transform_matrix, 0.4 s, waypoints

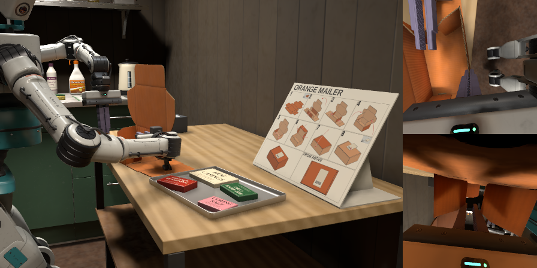R 457 -140 898, 11 99 -5, -99 11 -1, 18. L 353 -50 885, -1 -18 -98, -100 -5 2, 3. Base. Camera -113 -1413 1169, 53 83 -19, 84 -54 0
right matrix: 0.002 -0.994 0.111 0.457 -0.051 0.111 0.993 -0.140 -0.999 -0.008 -0.050 0.898; gripper: 0.018
left matrix: 0.053 -0.999 -0.012 0.353 -0.983 -0.050 -0.176 -0.050 0.175 0.021 -0.984 0.885; gripper: 0.003
base: 0.000 0.000 0.000

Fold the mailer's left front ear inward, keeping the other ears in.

right matrix: -0.004 -0.994 0.110 0.455 -0.055 0.110 0.992 -0.140 -0.998 -0.002 -0.055 0.906
left matrix: 0.056 -0.998 -0.010 0.354 -0.983 -0.054 -0.176 -0.050 0.175 0.020 -0.984 0.885; gripper: 0.000
